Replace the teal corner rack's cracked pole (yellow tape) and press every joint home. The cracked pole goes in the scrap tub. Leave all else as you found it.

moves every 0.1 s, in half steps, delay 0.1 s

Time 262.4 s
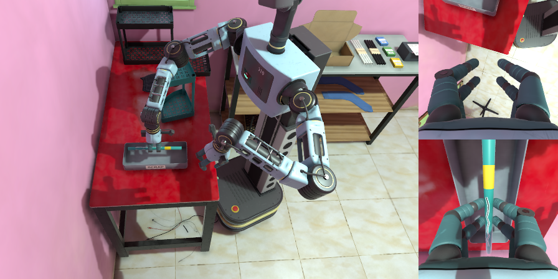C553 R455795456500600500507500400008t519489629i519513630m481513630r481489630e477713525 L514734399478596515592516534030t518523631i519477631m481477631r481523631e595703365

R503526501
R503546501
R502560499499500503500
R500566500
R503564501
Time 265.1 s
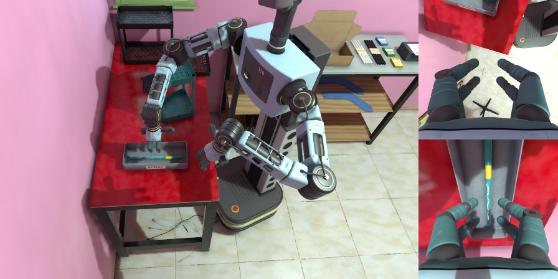C553 R455788456499600500507500400032t519476631i519524631m481524631r481476631e476712526 L514734399478596515592516534030t518523631i519477631m481477631r481523631e595703365

R501394502e486452509
R501412502e490458508
R501434502
R501460502
hold
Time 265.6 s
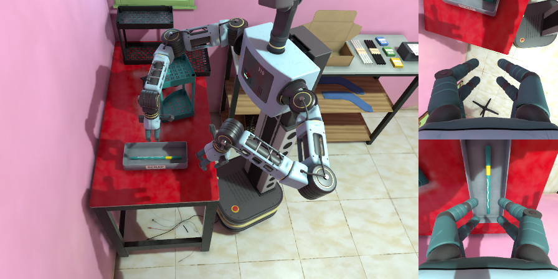C553 R455770456499600500507500400032t519476631i519524631m481524631r481476631e473703529 L514734399478596515592516534030t518523631i519477631m481477631r481523631e595703365

hold
hold
hold
hold
hold
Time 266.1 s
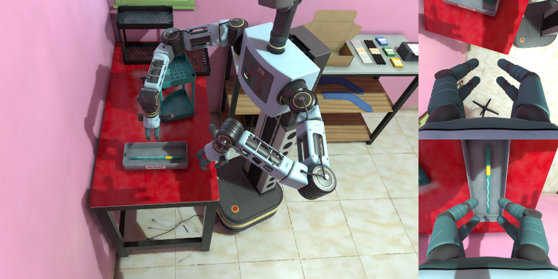C553 R455768455499600500507500400032t519476631i519524631m481524631r481476631e473702529 L514734399478596515592516534030t518523631i519477631m481477631r481523631e595703365

hold
hold
hold
hold
hold
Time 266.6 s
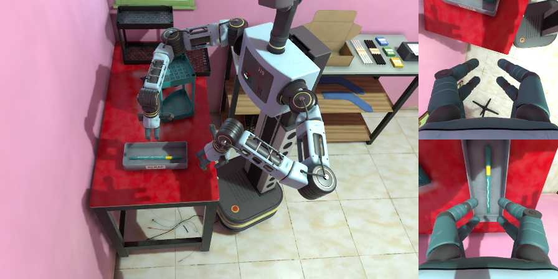C553 R455768455499600500507500400032t519476631i519524631m481524631r481476631e473702529 L514734399478596515592516534030t518523631i519477631m481477631r481523631e595703365

done
